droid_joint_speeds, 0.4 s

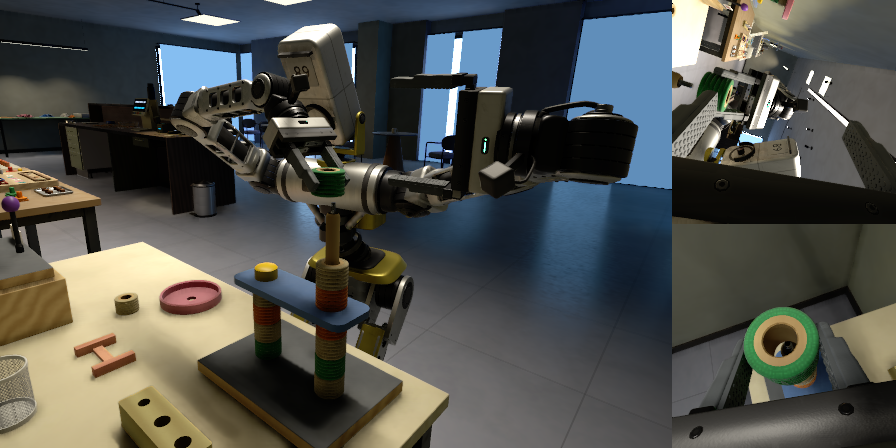R joints 125 5 -90 83 -65 48 12, 412 198 415, 25 72 -65, 94 -33 0, 54. L joints -55 129 51 38 26 108 -161, 480 343 499, -1 -100 2, 14 2 99, 110. Torso joints 279. Base. Camera 972 534 533, -83 -47 -28, -50 87 2

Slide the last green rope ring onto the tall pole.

[-0.09, -0.07, -0.13, 0.06, -0.13, -0.19, 0.09, 0.60, 0.00, 0.00, 0.00, 0.00, 0.00, 0.00, -0.01, 0.00, 0.002, 0.000, 0.000, 0.000]
